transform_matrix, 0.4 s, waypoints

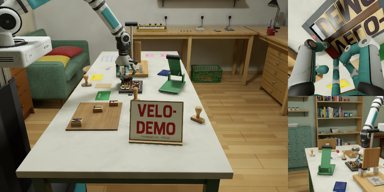R 539 346 43, 0 0 -100, -100 -1 0, 32, tips 0 -42 147, 25 -8 109, 8 12 148, -9 12 148, -25 -8 108. Base. Camera 688 -1095 558, -2 91 -40, 100 2 0
matrix: 0.008 -1.000 -0.001 0.539 -1.000 -0.008 -0.001 0.346 0.001 0.001 -1.000 0.043; gripper: 0.032; thumb: 0.000 -0.042 0.147; index: 0.025 -0.008 0.109; middle: 0.008 0.012 0.148; ring: -0.009 0.012 0.148; little: -0.025 -0.008 0.108
base: 0.000 0.000 0.000

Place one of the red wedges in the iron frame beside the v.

matrix: 0.007 -1.000 0.000 0.539 -1.000 -0.007 0.000 0.346 0.000 0.000 -1.000 0.044; gripper: 0.050; thumb: 0.000 -0.061 0.146; index: 0.026 -0.008 0.109; middle: 0.011 0.017 0.148; ring: -0.012 0.017 0.148
